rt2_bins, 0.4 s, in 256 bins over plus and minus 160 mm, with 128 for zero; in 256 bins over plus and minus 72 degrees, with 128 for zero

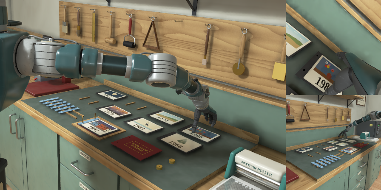R 485 -690 61, 3 3 -100, 84 -54 1, 96, tips 15 -13 123, 24 127 113, 4 126 121, -15 127 113, -28 76 109. Base. Camera -817 -535 612, 95 8 -31, 11 -99 6

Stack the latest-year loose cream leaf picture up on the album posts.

0 125 130 120 128 128 128 0 128 129 128 128 128 128 128 128 128 128 128 128 128 128 128 128 128 128
